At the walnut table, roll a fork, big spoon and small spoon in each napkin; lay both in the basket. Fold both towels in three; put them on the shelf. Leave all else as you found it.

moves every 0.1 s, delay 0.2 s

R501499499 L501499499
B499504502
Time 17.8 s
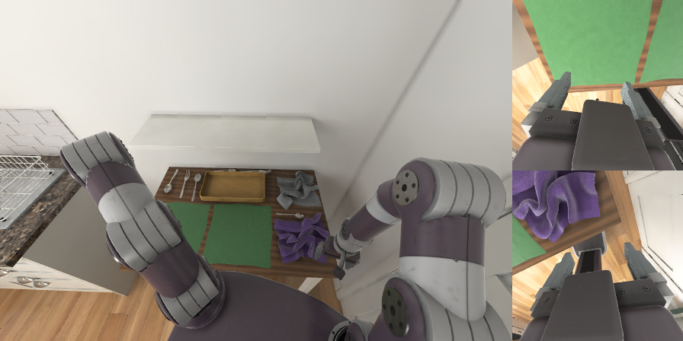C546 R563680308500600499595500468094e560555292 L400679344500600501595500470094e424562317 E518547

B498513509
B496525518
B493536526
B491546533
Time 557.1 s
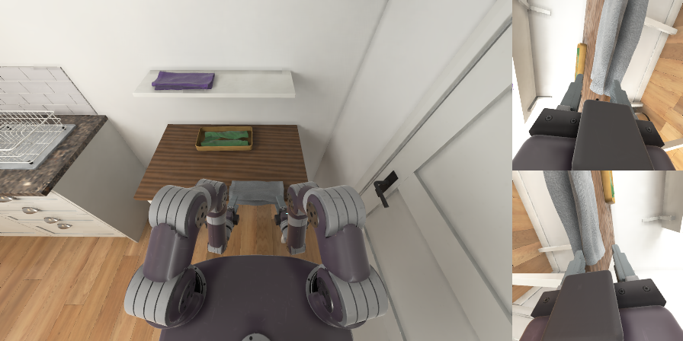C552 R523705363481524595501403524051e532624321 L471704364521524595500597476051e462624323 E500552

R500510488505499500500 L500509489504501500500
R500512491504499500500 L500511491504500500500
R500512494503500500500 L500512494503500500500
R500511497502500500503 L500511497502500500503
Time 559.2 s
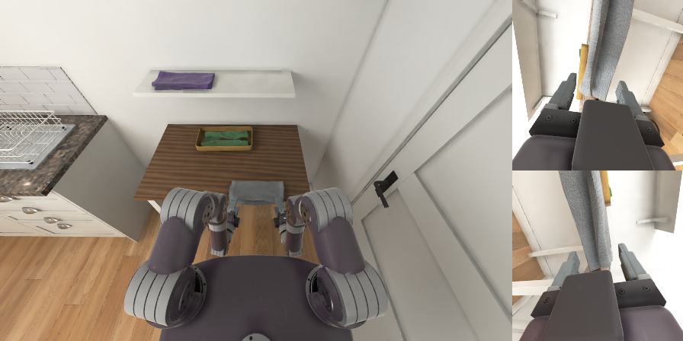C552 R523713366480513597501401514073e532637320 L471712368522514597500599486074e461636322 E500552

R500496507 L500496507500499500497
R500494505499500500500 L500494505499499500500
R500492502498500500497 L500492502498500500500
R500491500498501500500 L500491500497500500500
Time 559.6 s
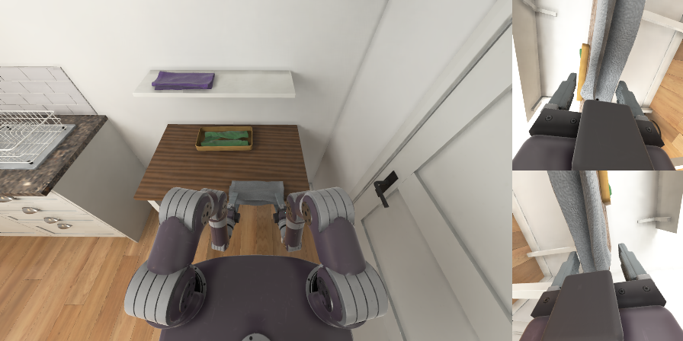C552 R523712370481514597501401515073e533635321 L471711372521514597500599486073e461635323 E500552

R500490500497501500500 L500491500497500500496
R500492501495500500497 L500492501495499501500
R500494502494500499493 L500494502491499501494
R500496502491500499494 L500497502488499500500
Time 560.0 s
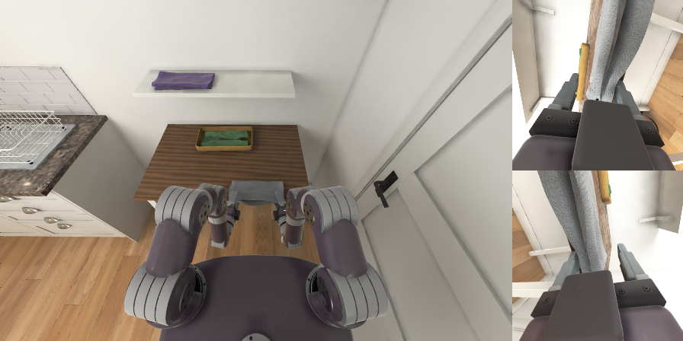C552 R523708371481518597501402518070e532630322 L471707373521518596500598482067e461629324 E500552

R500498501489501500493 L500499502485499500496
R500499501489501500500 L500499502485499501500
R500499501490501500500 L500499502487499501500
R500499501493500500500 L500500501490499500500
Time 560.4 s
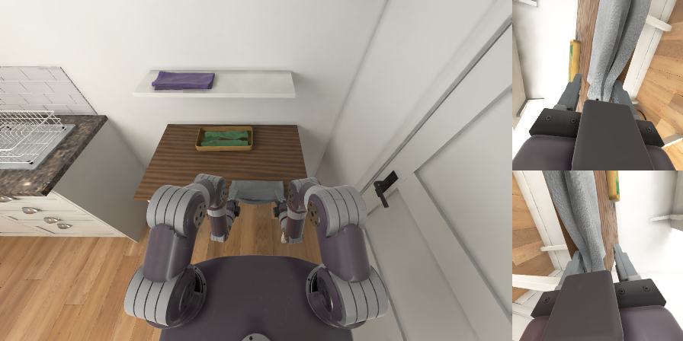C552 R523707372482531593500405531056e532621324 L471706375519534592500594465057e462618326 E500552

R500499500496500500500 L500500500493500500500
R500499499498500500500 L500499499
R500499499499500500500 L500498499499500500497
hold
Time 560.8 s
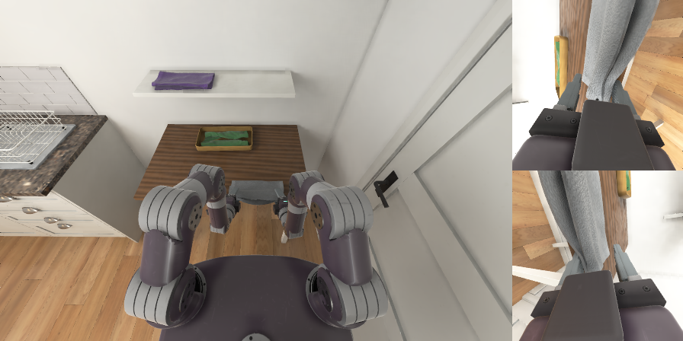C552 R523707373483541590501409542056e532614325 L471706375518549586500587451057e461610328 E500552

hold
hold
hold
R499500499500500500496 L500499500499500500500
R499500499500500500493 L500499501497500501496
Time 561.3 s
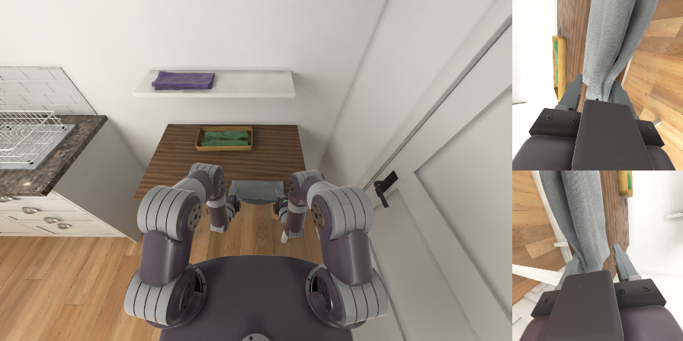C552 R523707373483542589501409542056e532614325 L471706375518549585500586450054e461609328 E500552

R500499499 L500499501496499501500
R500499498500500500495 L500499500496499500493
R500500498 L500499500496500500495
R500501498500500500494 L499499500497500500493
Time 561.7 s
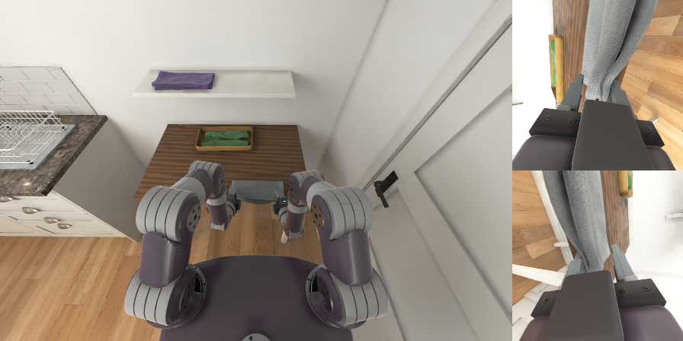C552 R523707373483542589501410543044e532614325 L472706376517553583499584446047e462607328 E500552

R500501498 L500501499498500500494
R500502498500500500494 L500502498499500500493
R500502498 L500502497
R500502497500500500494 L500502497500500500493
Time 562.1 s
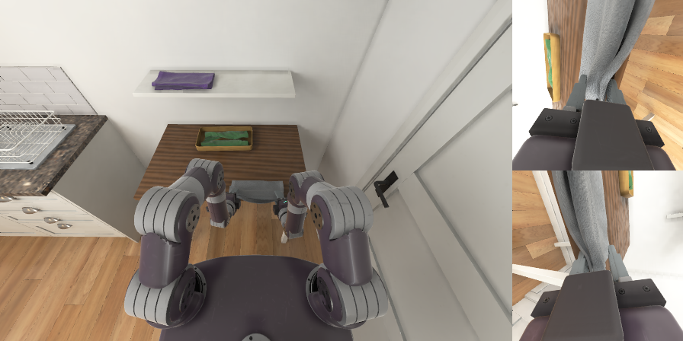C552 R523708372483542589501410543032e532615325 L472706376517557581499582443033e461605328 E500552

R500502497 L500502497
R500502498501500500494 L500502497500500500494
R500503498 L500502497
R500503497500500500494 L500502497501500500494
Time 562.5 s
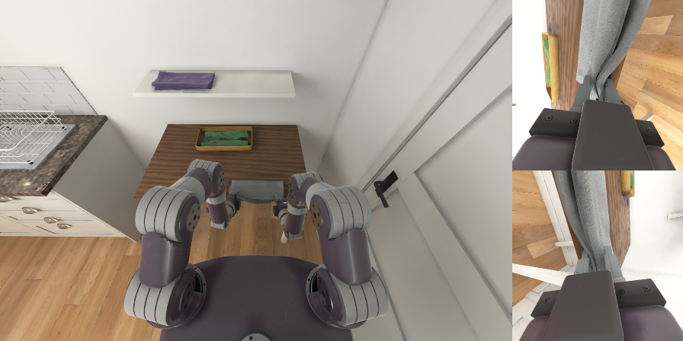C552 R523709371483542589501410543021e532616325 L471708375517557580499582442021e462606328 E500552

R500502497 L500501497
R500502498500500500493 L500502497500500500493
R500502498 L500502497
R500502498500500500497 L500502497
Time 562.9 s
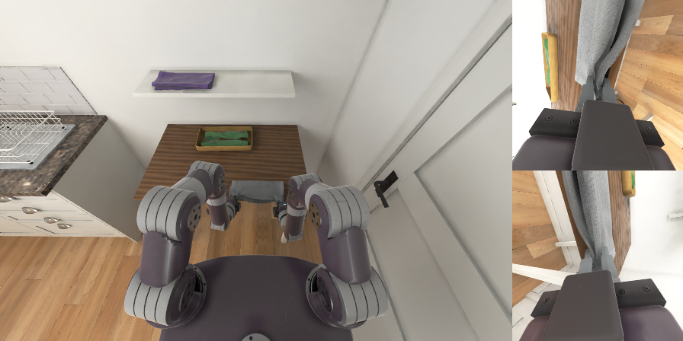C552 R523710371483542589501409542011e532618325 L471709374517556581499582443014e462607328 E500552

R500501498
R500501498 L500501498500500500494
L500500498500500500504
R501500499500500500497 L500500498500500500504
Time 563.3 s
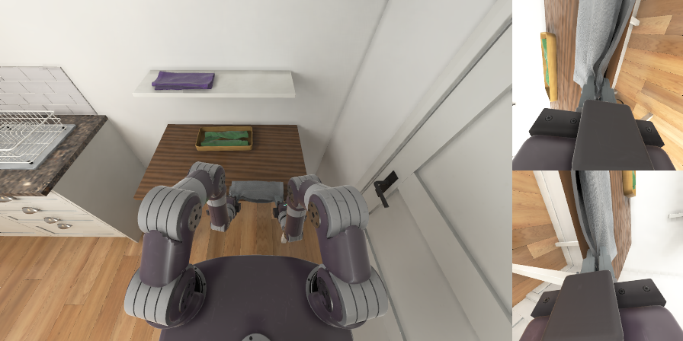C552 R523711370483541589501409542010e532619325 L471710374517556581499582443014e462608328 E500552

hold
R500500499499500500497
R500500498499500500497
R500500498500500500497
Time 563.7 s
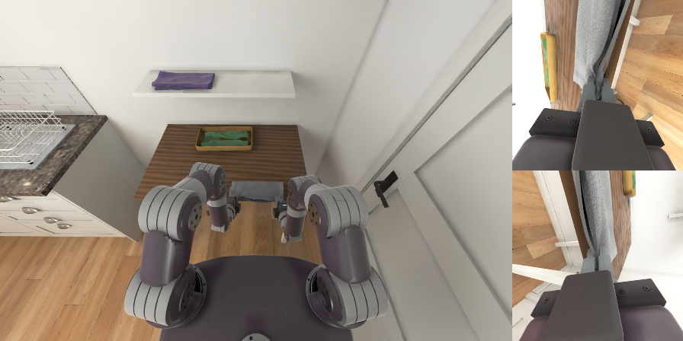C552 R523712370483541589501409542009e532619325 L471710373517556581499582443014e462609328 E500552

hold
R500500499499500500497
hold
hold
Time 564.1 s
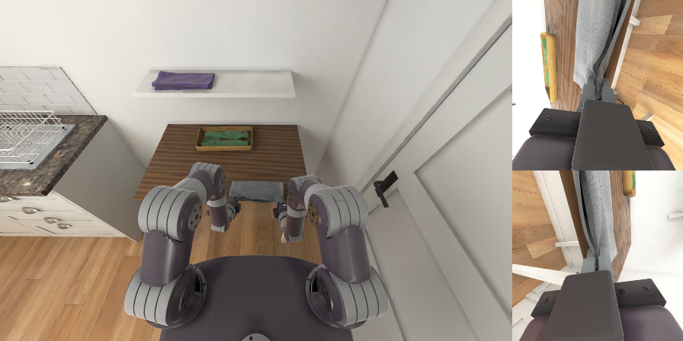C552 R523712370483541589501409542009e532619325 L471710373517556581499582443014e462609328 E500552

R500497499 L500497499
R500495499499500500500 L500495499
R500492499498500500497 L500492499502500500500
R500488499497500500500 L500488499503500499500
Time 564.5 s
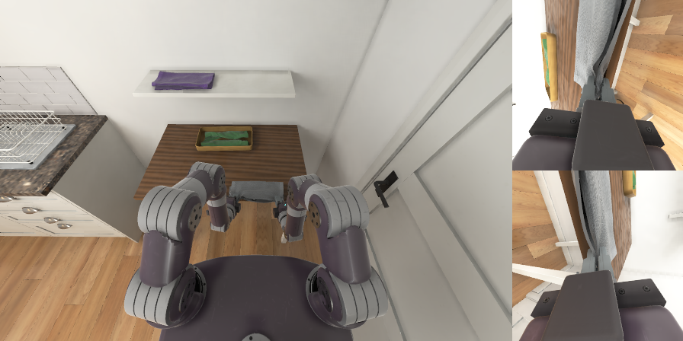C552 R523711370483542589501410543009e532618325 L471709373517556581499582443014e462608328 E500552

R500484500497500500497 L499485500503500499500
R501483501497501500500 L499484500503500500500
R501482501497501500500 L500482501504500500500
R500480502497500500500 L500481501
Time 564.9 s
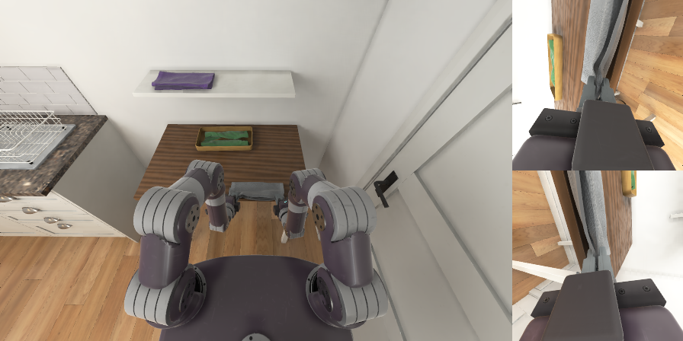C552 R523706370483546587501411546009e532612325 L471704373517554583500584446014e462605327 E500552

R500478503 L500478502502500500500
R500476504499500499500 L500476504502500500500
R500473506 L500474505
R500472506500501500500 L500472506
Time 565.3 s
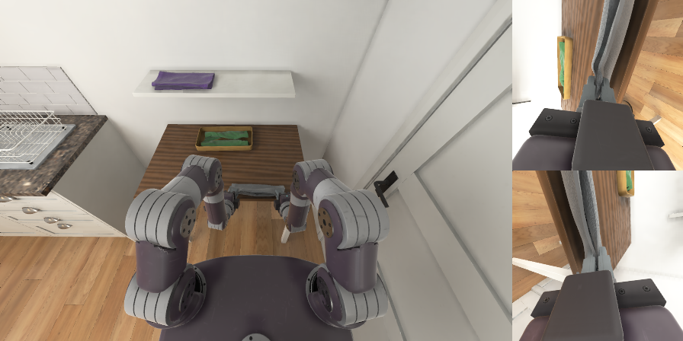C552 R523697371483549586501413550009e533601324 L471696374518551584499586449014e461599326 E500552

R500472506 L500471507
R500471506 L500472507
R500470506 L500471506
R500471505 L500471505
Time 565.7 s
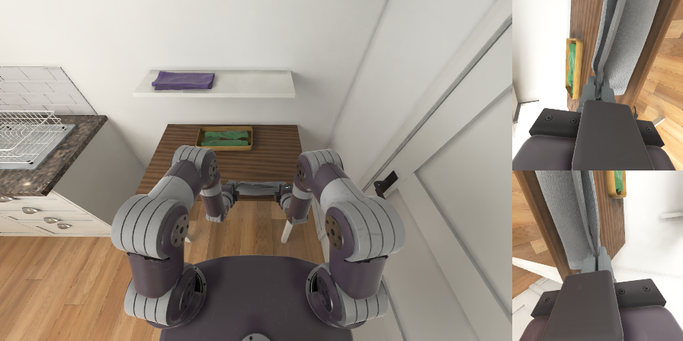C552 R523685375484549585501413550009e533589321 L471684377518550585499586449014e460588323 E500552

R500470504 L500471504
R500470503 L500470504501499500500
R500470503 L500470503
R500471502 L500471503
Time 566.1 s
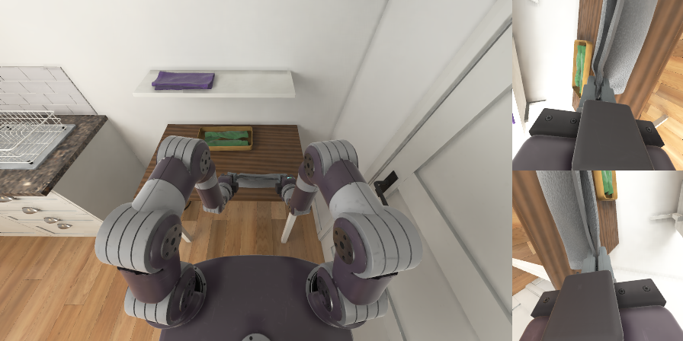C552 R523672377484549585501413550009e534577316 L471671379517550585500586449014e459576318 E500552

R500473502 L500473502
R500476502 L500477502
R500483501 L500482502500500500500
R500488501 L500488501
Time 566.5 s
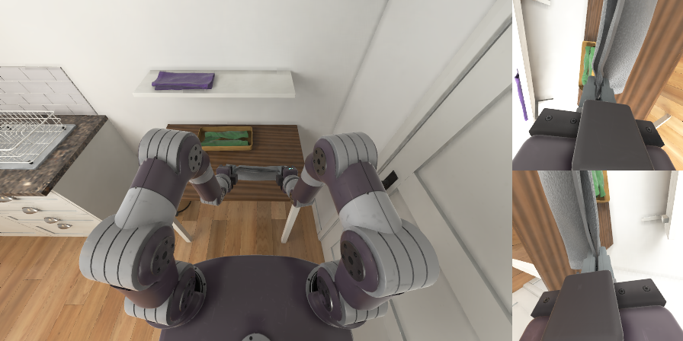C552 R523659378484549585501413550009e536565309 L471658381517549585500587450014e458564311 E500552

L500494500
hold
R500499499
hold
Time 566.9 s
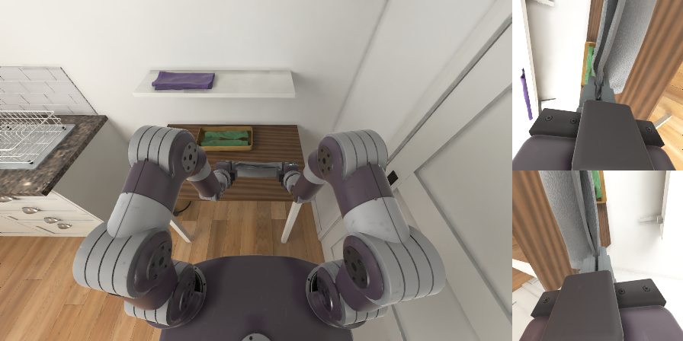C552 R523657379484549585501413550009e536562307 L471655382517550585500586449014e457562309 E500552

hold
hold
hold
hold
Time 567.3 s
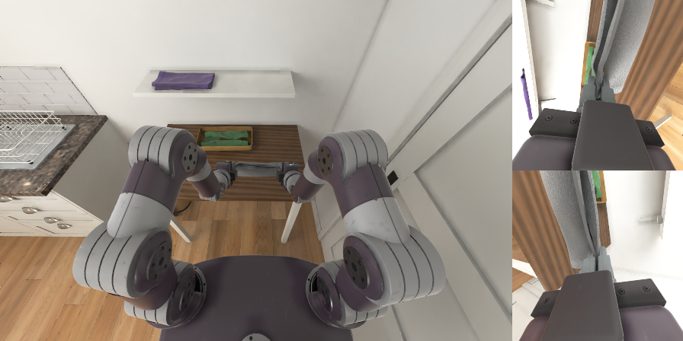C552 R523656379484549586501413550009e536562307 L471655381517550585500586450014e457562309 E500552

hold
hold
hold
R501499501498501499500 L500499501498500500500
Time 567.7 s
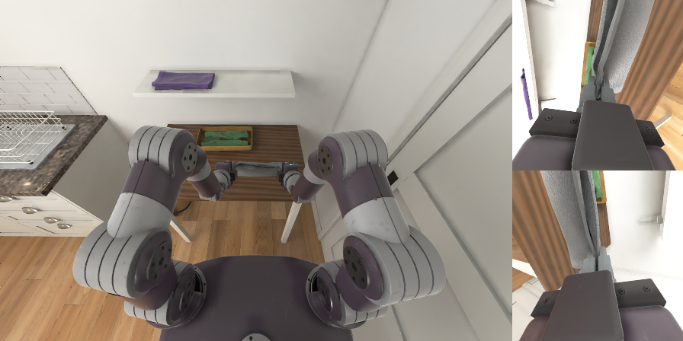C552 R523656379484549586501413550009e536562307 L471655381517550585500586450014e457562309 E500552

R501499504495501499500 L500499504496499501500
R500500508492501499500 L500500508492499501500
R500501511489501499500 L500501510489499501500
R500501513486502498500 L500501513487498502500
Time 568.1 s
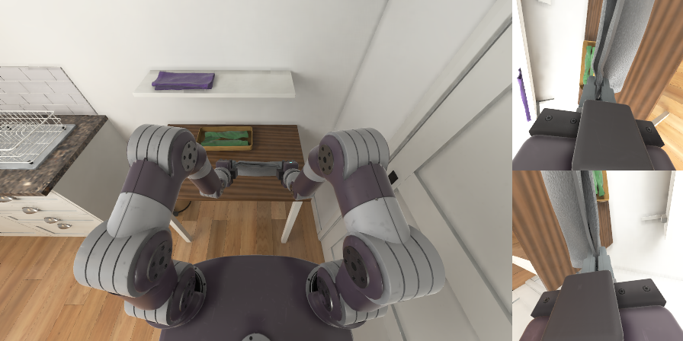C552 R523657381485554583500416554008e536561307 L471655383516554583499584446014e457561309 E500552

R501500514485502498500 L500500514485498502500
R501499513486502498500 L500500513486498502500
R501499510487502498500 L499499510488498501500
R500500507490501499500 L500499507491499501500
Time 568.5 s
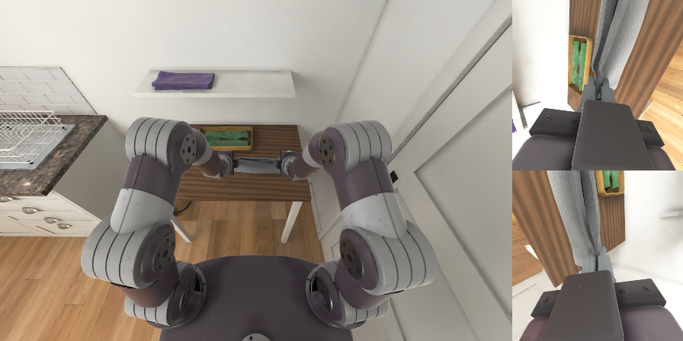C552 R523657387489570571500429570008e536559308 L471656389513570570499571430013e457558310 E500552

R500499506494500500500 L500499506494499501500
R500499512497500500500 L500499512497500500504
R501499520 L500499520500500500500
R501499524 L499500525
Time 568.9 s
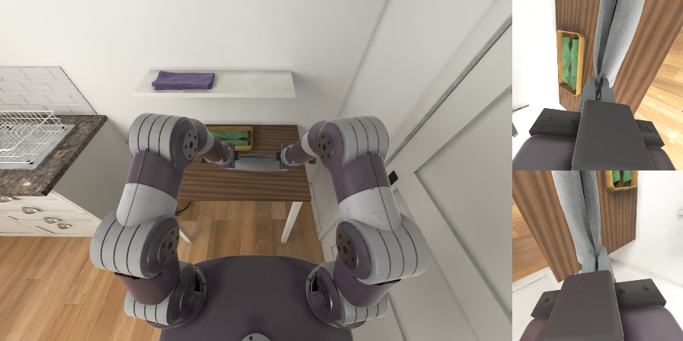C552 R523657391490578562500438579008e536558311 L472656393511578561499562421012e457558313 E500552

R500499525 L499499526
R500499524500500500500 L499499524
R500503506 L500502506
R500508483 L500508483
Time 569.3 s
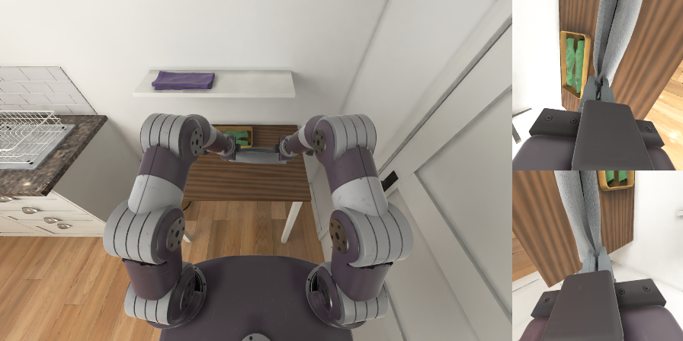C552 R523658402491579561500439579008e536562317 L472656404510578561499562421012e458563318 E500552

R500510468 L499510468
R499511464 L499511464
R499513467 L500512467
R500507487 L500506487499500500500
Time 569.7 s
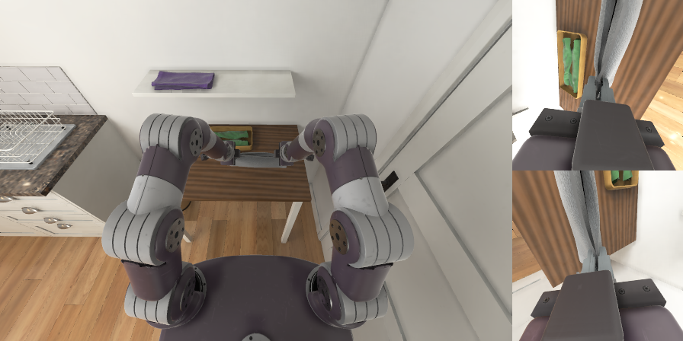C552 R523661395491578561500438579008e535562317 L471660397511578562499562422012e458562318 E500552

R500496511 L500496511
R501489525 L500490525
R501488527 L500488527
R500487525 L500487526
